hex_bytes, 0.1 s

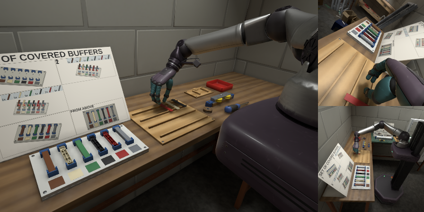R 30 339 735, -3 100 -3, -78 -4 -63, 19, tips 15 30 124, 23 64 126, 6 64 125, -10 41 65, -22 39 59. Base. Camera 398, 3 45 89, 100 -6 0

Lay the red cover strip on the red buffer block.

7EB7C385A800800800CEF800800800800800800800800800800800800800800800800800800
